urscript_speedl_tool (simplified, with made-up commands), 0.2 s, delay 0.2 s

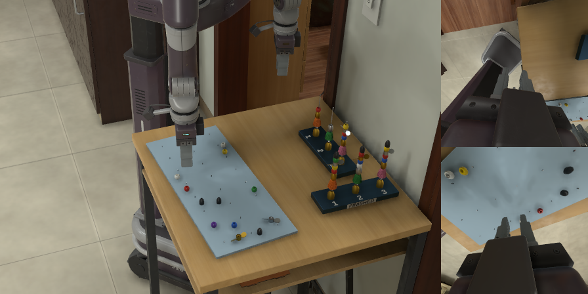R -79 1076 1381, 1 100 0, 10 0 -99, 26. L 187 1030 1750, 0 100 1, 2 1 -100, 26. Camera 1937, 0 60 80, 100 -1 0

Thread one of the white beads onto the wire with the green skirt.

right: speedl(in_tool([-0.008, 0.004, 0.004, 0.00, 0.00, 0.00]), a=5)
right: rq_move(186)
left: speedl(in_tool([0.000, 0.000, 0.000, 0.00, 0.00, 0.00]), a=5)
left: rq_move(183)
